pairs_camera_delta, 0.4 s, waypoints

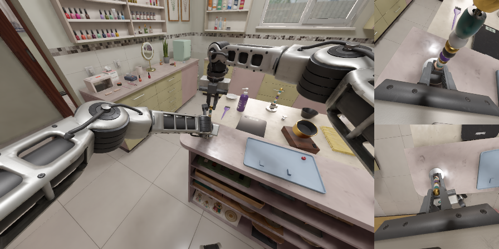R 107 -81 550, 0 77 64, 93 24 -29, 16. L 105 28 636, 24 12 96, 94 22 -27, 23. Base. Camera 1194, 0 -77 -64

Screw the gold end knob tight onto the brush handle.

R: position x=+0 y=+3 z=+3 rotation rx=+0.0 ry=+26.9 rz=+22.2 grip=-4 | L: position x=+0 y=+0 z=+0 rotation rx=+0.0 ry=+0.0 rz=-0.1 grip=-6 | base forward=+0 left=+0 turn_left=+0.0
